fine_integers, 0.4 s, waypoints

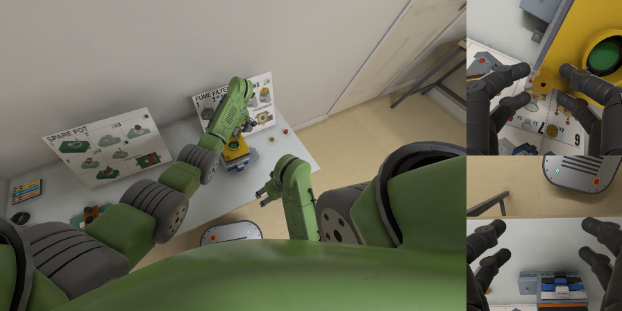R 233 -191 179, 0 0 -100, -26 97 0, 79, tips 18 -48 147, 18 47 146, -18 48 147, -18 -48 147. L 562 -114 162, 0 0 -100, -64 77 0, 29, tips 19 23 146, 18 -22 147, -18 -23 147, -18 23 146. Base. Camera 94 -12 856, 44 -7 -89, -17 -99 0
23258,-19092,17888,-4065,31103,40,7923,1842,-4781,14687,1842,4742,14636,-1842,4838,14700,-1842,-4813,14666,56163,-11400,16179,10691,-29524,-43,2904,1857,2262,14642,1842,-2242,14655,-1842,-2303,14651,-1842,2266,14645,0,0,0

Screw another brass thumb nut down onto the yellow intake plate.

23272,-19001,17897,-4061,31023,-17,7958,1842,-4852,14765,1842,4776,14635,-1842,4829,14708,-1842,-4773,14667,56299,-9917,16185,20097,-24145,-25,2870,1856,2191,14659,1842,-2177,14637,-1842,-2328,14663,-1842,2274,14656,0,-18,1
